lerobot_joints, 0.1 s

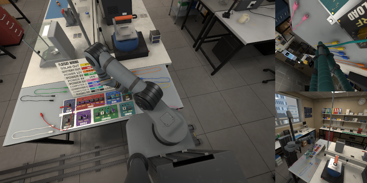R joints -29 -15 66 113 -56 60 -107, 402 68 934, -7 -77 -63, 6 63 -77, 21. Torso joints 894. Base. Camera 2 158 1708, 46 -8 -89, -17 -98 0
{"j1.pos": -28.8, "j2.pos": -15.4, "j3.pos": 66.4, "j4.pos": 112.9, "j5.pos": -56.2, "j6.pos": 59.8, "j7.pos": -106.7, "grip.pos": 17, "t1.pos": 893.6, "forward.pos": 0.0, "left.pos": 0.0, "turn_left.pos": 0.0}

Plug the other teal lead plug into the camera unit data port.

{"j1.pos": -27.2, "j2.pos": -9.8, "j3.pos": 58.0, "j4.pos": 108.9, "j5.pos": -49.8, "j6.pos": 70.0, "j7.pos": -118.3, "grip.pos": 13, "t1.pos": 893.6, "forward.pos": -0.1, "left.pos": 0.2, "turn_left.pos": 0.0}
